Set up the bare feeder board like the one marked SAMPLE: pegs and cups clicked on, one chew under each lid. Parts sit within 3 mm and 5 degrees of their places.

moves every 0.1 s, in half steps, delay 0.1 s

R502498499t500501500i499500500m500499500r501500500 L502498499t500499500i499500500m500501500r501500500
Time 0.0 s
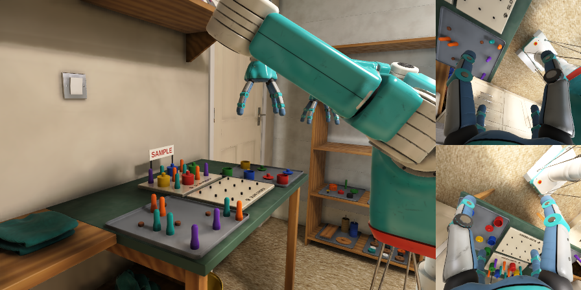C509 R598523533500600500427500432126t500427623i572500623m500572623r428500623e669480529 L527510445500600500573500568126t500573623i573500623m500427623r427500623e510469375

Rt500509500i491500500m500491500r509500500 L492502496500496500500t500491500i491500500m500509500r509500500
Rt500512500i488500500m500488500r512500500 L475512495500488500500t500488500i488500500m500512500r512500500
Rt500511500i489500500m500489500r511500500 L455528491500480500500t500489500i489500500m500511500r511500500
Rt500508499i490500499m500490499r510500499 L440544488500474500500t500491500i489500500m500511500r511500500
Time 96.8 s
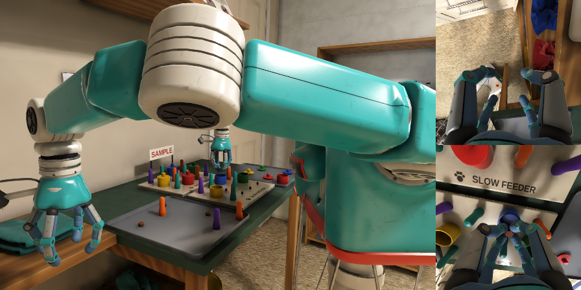C509 R503573532500600500590500544011t500489622i513500622m500514622r488500622e566497558 L438564361500600499400500493060t500537623i537500623m500463623r463500623e495495320

R501508502i486501492m501486493r513501493
Ri486501492m501486493r513501493
Ri486501492m501486493r513501493
Ri486501492m501486493r513501493
Ri486501492m501486493r513501493
R502498499i486502492m501486493r513502493
R500504497i486502492m501486493r513502493
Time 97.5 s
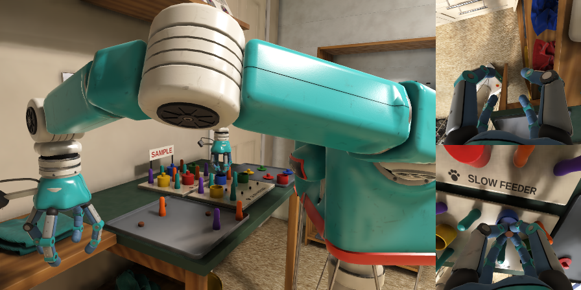C509 R503575532500600500589500545011t500489622i512500622m500514622r488500622e566498559 L438564361500600499400500493060t500537623i537500623m500463623r463500623e495495320

R500510494i486502492m501486493r513502493
R500514497i486502492m501486493r513502493
R502514499i486502492m501486493r513502493
Ri486502492m502486493r513502493
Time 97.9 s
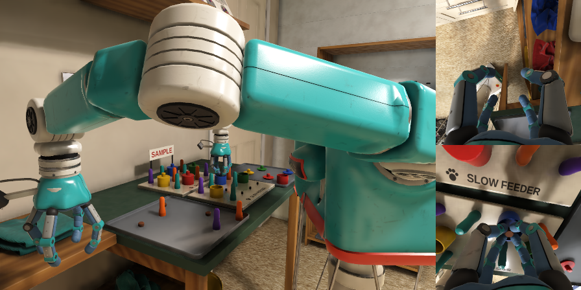C509 R502578532500600500589500545011t500489622i513500622m500514622r488500622e565499559 L438564361500600499400500493060t500537623i537500623m500463623r463500623e495495320

Ri486502492m502486493r513502493
Ri486502492m502486493r513502493
Ri486502492m502486493r513502493
Rt500506497i489501494m501490495r510501495
R502498499t500502499i496500498m500496498r503500498
R502496499t500499500i501500500m500501500r499500500
Rt500498500i502500500m500502500r498500500
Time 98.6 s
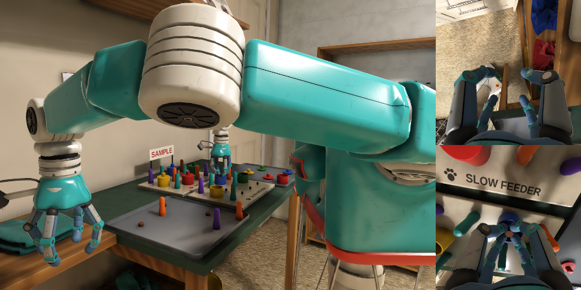C509 R502578532500600500589500545012t500489623i513500623m500514622r488500622e565499559 L438564361500600499400500493060t500537623i537500623m500463623r463500623e495495320

Rt500497500i503500500m500503500r496500500
Rt500496500i504500500m500504500r495500500
Rt500492500i506500500m500507501r492500501
Rt500491501i507500501m500509502r491500502
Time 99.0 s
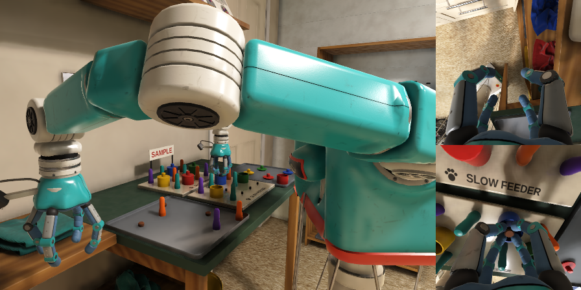C509 R502578532500600500589500545016t500487622i515500622m500516622r486500621e565499559 L438564361500600499400500493060t500537623i537500623m500463623r463500623e495495320

Rt500490501i508500501m500510502r490500502
Rt500490502i508500502m500511502r489500503
Rt500489503i509500502m500512502r488500503
Rt500489504i510500503m500513503r487500504
R502496499t500488504i509500503m500511504r488500504
R502494499t500490503i507500502m500509503r490500503
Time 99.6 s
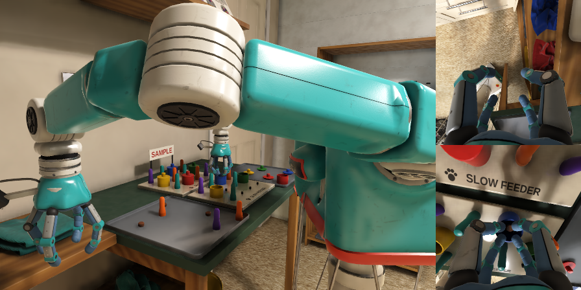C509 R502578532500600500589500545020t500484620i517500621m500517620r485500620e565499559 L438564361500600499400500493060t500537623i537500623m500463623r463500623e495495320

R502490499t500491503m500508503
R502484499t500492503m500507502
R502486499i504500501m500504501
R501490502
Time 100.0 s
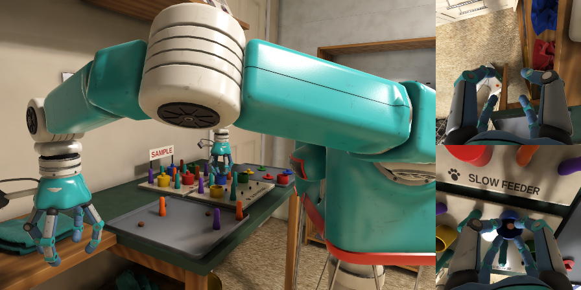C509 R502576531500600500589500545034t500476623i523500623m500523623r477500623e565499559 L438564361500600499400500493060t500537623i537500623m500463623r463500623e495495320

Rr499500500
hold
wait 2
R498478494
R493458485
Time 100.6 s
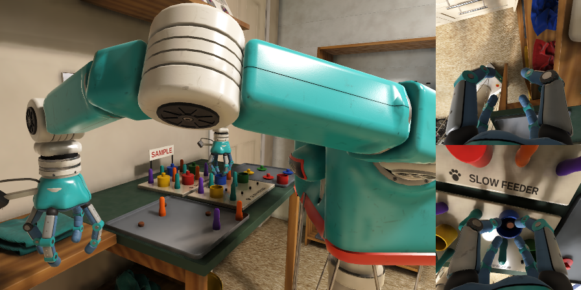C509 R502575531500600500589500545035t500476623i524500623m500524623r476500623e565498559 L438564361500600499400500493060t500537623i537500623m500463623r463500623e495495320

R482442466500502500500
R470436446500504500500t500504500i497500500m500497500r504500500e460492490
R460444429500506500500t500503499i496500499m500496499r505500499
R454454418500506500500t500503500i497500500m500498500r503500500
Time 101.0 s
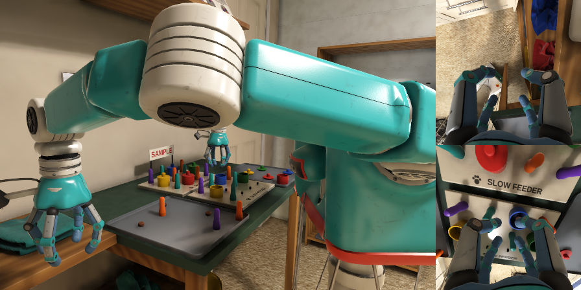C509 R498565525500600500590500544035t500476623i524500623m500524623r476500623e561497558 L438564361500600499400500493060t500537623i537500623m500463623r463500623e495495320

R452468412500506500500t500502499i496500499m500496499r504500499
R449480409500508500500t500506498i491500497m500492497r509500497
R447490406500508500500t500501500i498500500m500499500r502500500
R447496406500506500500t500504499i494500498m500495498r506500498
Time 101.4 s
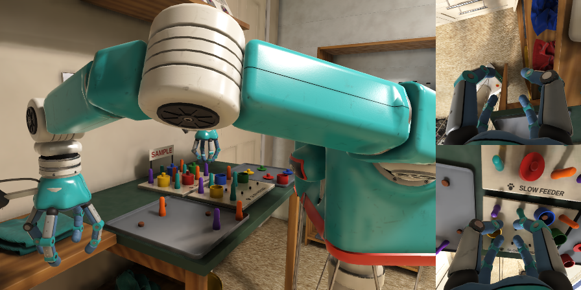C509 R486558504500600500592500538023t500482622i517500621m500518621r483500622e539500549 L438564361500600499400500493060t500537623i537500623m500463623r463500623e495495320

R448502408500506500500t500497502i505500502m500504502r495500502
R448506408500506500500m500503502e420508437
R448510408500508500500
R448514408498508501500
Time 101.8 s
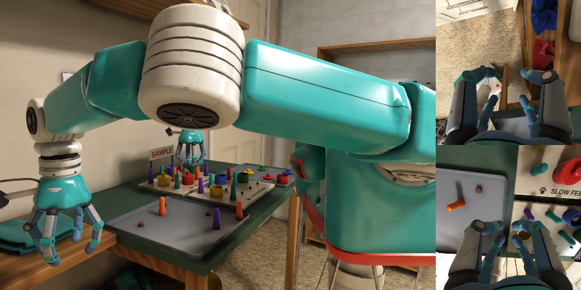C509 R476559487501600500594499535025t500481623i518500622m500519622r482500622e525502540 L438564361500600499400500493060t500537623i537500623m500463623r463500623e495495320

R449520409500506503500
R449522409501506502500
R451526411500506500500
R451528411498506501500
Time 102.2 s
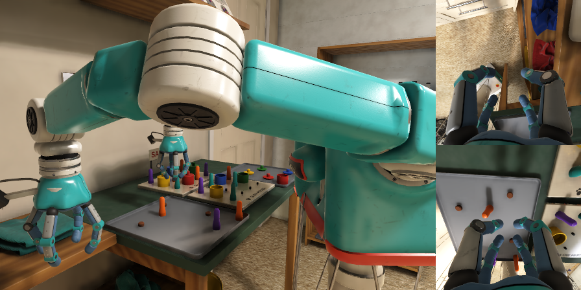C509 R464563468501600501595499530028t500479623i521500623m500520623r479500623e510505522 L438564361500600499400500493060t500537623i537500623m500463623r463500623e495495320

R452532412498508501500
R453536417500508503500
R460538429501506502500
R468536441500506500500
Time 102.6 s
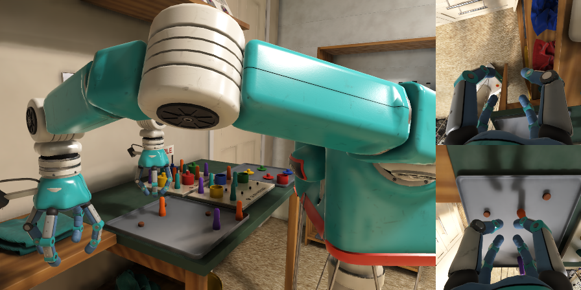C509 R453571449501600500597499525028t500479623i521500623m500520623r479500623e501511502 L438564361500600499400500493060t500537623i537500623m500463623r463500623e495495320

R478530458498506501500
R488524476
R495514491
R499506498
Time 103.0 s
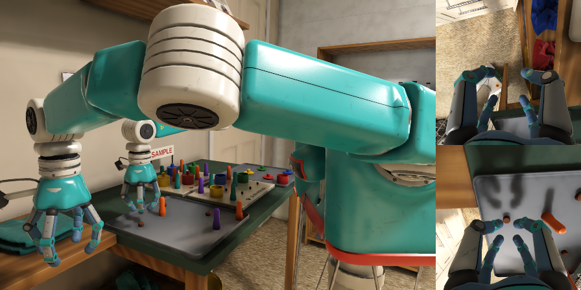C509 R448578439501600500598499521028t500479623i521500623m500520623r479500623e499516489 L438564361500600499400500493060t500537623i537500623m500463623r463500623e495495320

hold
R503498500500502500500
hold
hold
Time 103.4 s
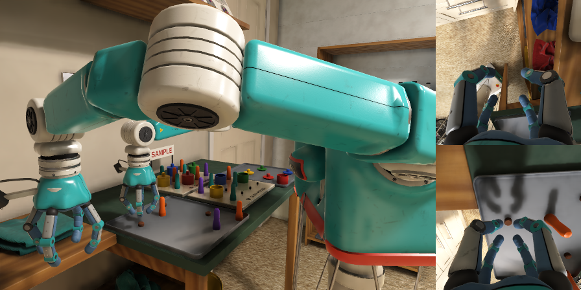C509 R447579439500600500598500521028t500479623i521500623m500520623r479500623e499516489 L438564361500600499400500493060t500537623i537500623m500463623r463500623e495495320

R502508499
R503520497501498502500
R503532497
R502536499
